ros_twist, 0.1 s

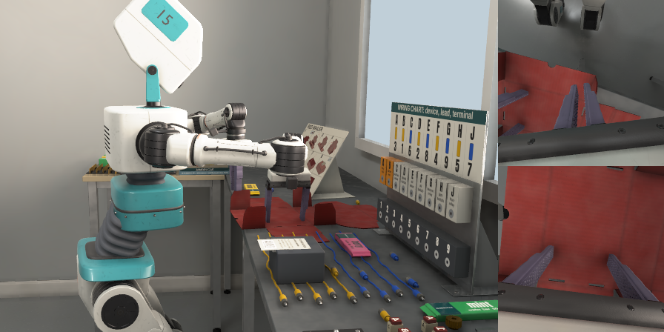R 477 -52 17, 4 24 -97, 99 -16 0, 106. L 366 114 92, 0 -3 -100, -24 97 -3, 12. Base. Camera -186 -1462 444, 35 92 -16, 94 -35 1

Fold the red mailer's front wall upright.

right_twist: {linear: {x: 0.000, y: 0.000, z: 0.000}, angular: {x: 0.00, y: 0.00, z: 0.00}}
right_gripper: {position: 0.106}
left_twist: {linear: {x: -0.103, y: -0.041, z: -0.009}, angular: {x: 0.12, y: 0.08, z: 1.47}}
left_gripper: {position: 0.041}
cmd_vel: {linear: {x: 0.000, y: 0.000}, angular: {z: 0.00}}
